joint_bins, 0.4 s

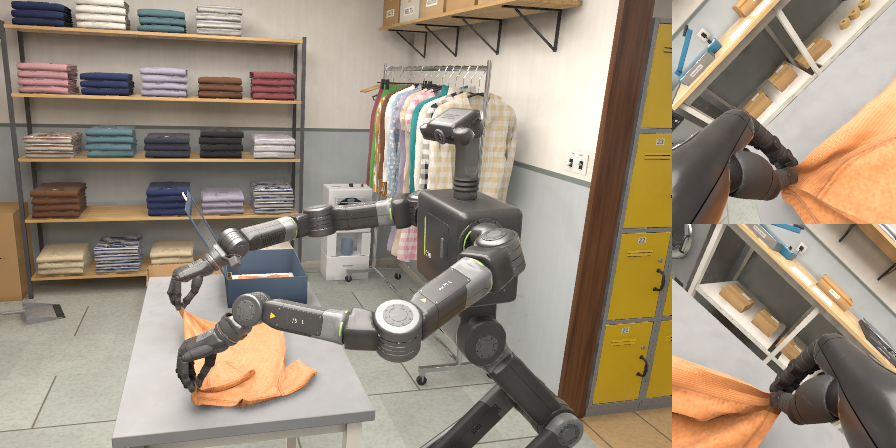R joints 80 28 -82 56 57 -34 28, 744 -185 84, 28 7 -96, 93 21 29, 0, tips 16 40 125, 22 51 126, 7 50 125, -12 47 122, -27 49 109. L joints 71 27 -66 61 50 -51 24, 704 175 55, 12 -3 -99, -97 20 -13, 0, tips 15 -39 125, 22 -52 126, 8 -52 126, -12 -47 122, -27 -48 109. Torso joints 277. Base. Camera 683 1308 713, -23 -94 -26, -97 23 4

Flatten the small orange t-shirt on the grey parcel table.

123 113 129 97 137 143 110 0 128 128 128 128 128 128 128 128 128 128 128 128 128 128 128 127 116 129 102 129 142 117 0 128 128 128 128 128 128 128 128 128 128 128 128 128 128 128 128 128 128 128
